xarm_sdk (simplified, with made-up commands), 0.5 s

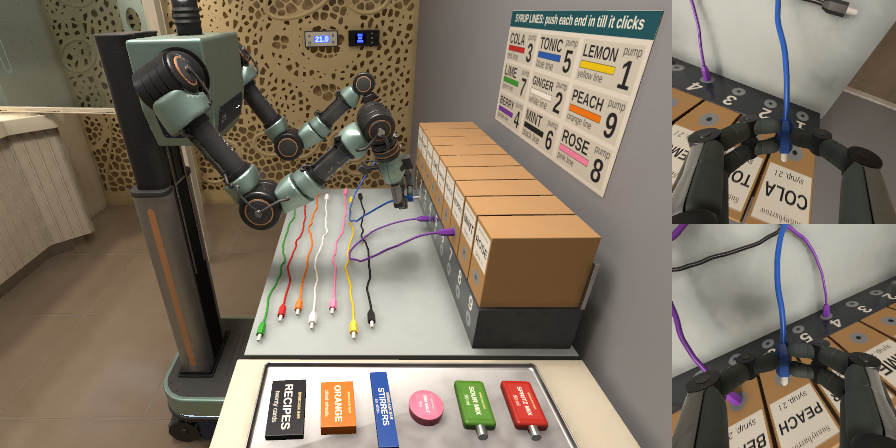R 588 -187 176, 36 28 -89, 19 91 36, 8, tips 0 -13 129, 12 12 131, -12 12 131. L 590 198 176, 40 -15 -91, -20 95 -24, 8, tips 0 14 130, 12 -11 131, -12 -11 131. Base. Camera 452 -1080 592, -4 88 -47, 100 3 -3
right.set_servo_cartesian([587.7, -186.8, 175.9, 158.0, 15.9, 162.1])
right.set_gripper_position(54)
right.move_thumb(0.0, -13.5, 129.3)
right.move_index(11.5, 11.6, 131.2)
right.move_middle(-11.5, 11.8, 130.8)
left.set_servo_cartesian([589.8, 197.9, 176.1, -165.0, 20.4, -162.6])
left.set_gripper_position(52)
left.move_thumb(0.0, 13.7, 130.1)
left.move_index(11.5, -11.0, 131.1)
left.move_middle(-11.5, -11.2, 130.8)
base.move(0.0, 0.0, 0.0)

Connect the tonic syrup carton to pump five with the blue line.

right.set_servo_cartesian([610.0, -115.0, 111.7, 160.9, 9.5, 180.5])
right.set_gripper_position(0)
right.move_thumb(0.0, 4.6, 116.3)
right.move_index(11.5, -6.4, 118.2)
right.move_middle(-11.5, -5.2, 120.8)
left.set_servo_cartesian([618.2, 147.5, 152.6, -173.4, 12.1, -181.9])
left.set_gripper_position(0)
left.move_thumb(0.0, -6.2, 116.0)
left.move_index(11.5, 6.0, 119.1)
left.move_middle(-11.5, 5.2, 120.4)
base.move(0.0, -0.1, 0.0)
